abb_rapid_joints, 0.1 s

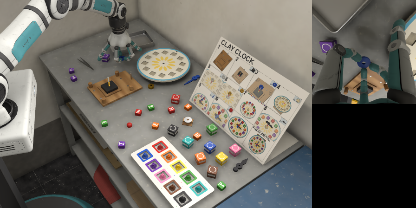R joints -51 67 59 0 54 132, 498 539 829, 0 0 -100, 15 -99 0, 28, tips 0 -23 132, 100 -32 140, 13 17 132, -13 17 132, -100 -33 139. Torso joints 718. Base. Camera 419 -855 1838, 12 72 -69, 98 -19 -3
MoveAbsJ [-50.8,66.7,59.1,0.0,53.8,131.9], vmax, fine, tool0;
g_MoveTo 27.7;
Set_thumb [0.0,-23.0,132.2];
Set_index [99.6,-32.5,140.1];
Set_middle [12.8,17.1,132.5];
Set_ring [-12.5,17.2,132.4];
Set_little [-100.0,-32.7,139.4];
Set_torso [717.9];
Set_base [0.0,0.0,0.0];

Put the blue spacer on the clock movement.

MoveAbsJ [-50.2,57.4,70.2,0.1,52.2,129.8], vmax, fine, tool0;
g_MoveTo 12.5;
Set_thumb [0.0,-20.2,130.5];
Set_index [103.9,-33.8,136.0];
Set_middle [11.1,15.0,131.2];
Set_ring [-10.9,15.1,131.0];
Set_little [-98.6,-32.2,140.3];
